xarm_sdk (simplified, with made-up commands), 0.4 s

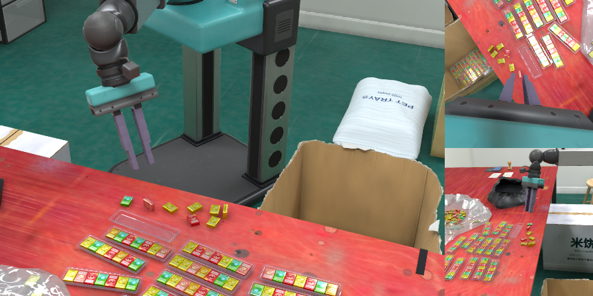R 585 550 114, -3 34 -94, 96 -26 -12, 22. Camera 1185 1453 833, -57 -62 -54, -75 66 2
arm.set_servo_cartesian([585.4, 550.2, 113.8, -172.6, -18.8, 72.2])
arm.set_gripper_position(146)

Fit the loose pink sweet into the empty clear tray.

arm.set_servo_cartesian([584.3, 560.0, 80.3, -178.5, -19.5, 89.6])
